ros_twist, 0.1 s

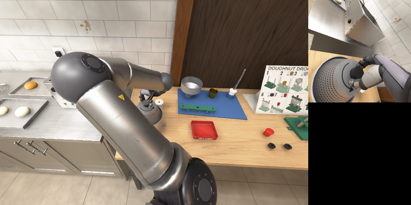R 344 -447 190, 0 0 -100, 94 -34 0, 35, tips 13 15 104, 20 63 105, 5 63 105, -8 34 55. Base. Head -61 45. Camera 90 -73 647, 35 -62 -71, -87 -49 0

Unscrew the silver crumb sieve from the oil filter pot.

twist: {linear: {x: 0.000, y: 0.000, z: 0.000}, angular: {x: 0.00, y: 0.00, z: 0.00}}
gripper: {position: 0.028}
thumb: {thumb_x: 0.000, thumb_y: 0.015, thumb_z: 0.000}
index: {index_x: 0.000, index_y: -0.013, index_z: 0.000}
middle: {middle_x: 0.000, middle_y: -0.014, middle_z: 0.000}
ring: {ring_x: 0.000, ring_y: 0.000, ring_z: 0.000}
cmd_vel: {linear: {x: 0.000, y: 0.000}, angular: {z: 0.00}}
head: {pan: 0.00, tilt: 0.00}
